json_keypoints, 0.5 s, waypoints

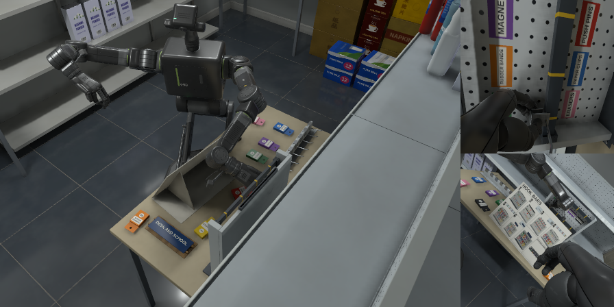R 409 -317 345, 2 8 -100, 27 96 8, 30, tips 15 37 124, 21 83 125, 0 83 126, -9 33 67, -19 34 61. L 631 394 194, -44 56 -70, -72 -69 -11, 9, tips 19 -59 116, 22 -85 126, 3 -82 127, -9 -33 67, -20 -34 60. Base. Camera 1526 402 1279, -69 -10 -71, -15 99 0
{"right": {"points": [406.5, -326.8, 464.7, 402.0, -341.5, 343.1, 415.9, -293.2, 347.2], "thumb": [15.3, 37.2, 124.3], "index": [21.2, 82.7, 125.4], "middle": [-0.1, 82.6, 126.0], "ring": [-8.7, 32.6, 67.2], "little": [-19.3, 34.2, 60.6]}, "left": {"points": [683.4, 326.8, 278.0, 620.4, 384.2, 192.3, 641.5, 404.5, 195.4], "thumb": [19.1, -59.0, 116.1], "index": [21.7, -84.8, 126.0], "middle": [3.3, -82.1, 126.6], "ring": [-9.2, -32.5, 67.1], "little": [-19.9, -34.0, 60.1]}, "base": [0.0, 0.0, 0.000]}

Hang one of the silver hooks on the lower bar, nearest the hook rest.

{"right": {"points": [406.6, -326.5, 464.7, 402.2, -341.3, 343.1, 416.0, -293.1, 347.1], "thumb": [15.1, 37.7, 124.4], "index": [21.9, 82.6, 125.4], "middle": [-0.1, 82.7, 126.1], "ring": [-8.9, 32.3, 67.9], "little": [-18.6, 34.3, 60.4]}, "left": {"points": [683.6, 327.6, 264.5, 623.9, 388.4, 179.4, 638.2, 402.2, 181.6], "thumb": [20.2, -73.2, 106.3], "index": [21.6, -75.6, 126.2], "middle": [3.6, -75.6, 125.9], "ring": [-9.3, -32.4, 66.9], "little": [-19.4, -34.0, 60.2]}, "base": [0.0, 0.1, 0.000]}
